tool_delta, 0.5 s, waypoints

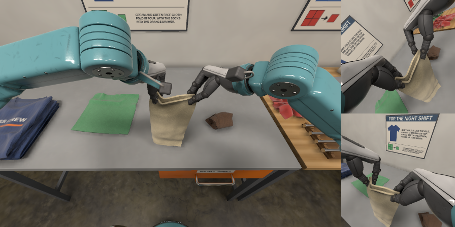R 58 281 310, -59 81 -2, -14 -7 99, 1, tips 15 34 125, 22 50 125, 4 52 128. L -38 280 309, 2 100 7, -31 7 -95, 0, tips 12 -36 126, 21 -49 125, 4 -52 126. Base. Head 0 49. Camera 1398, 0 75 66, 100 0 0

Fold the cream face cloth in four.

R500500500500500500499t505544477i496473485m502482489 L500500500500500500500t509455476i496527485m501516491 B500500500
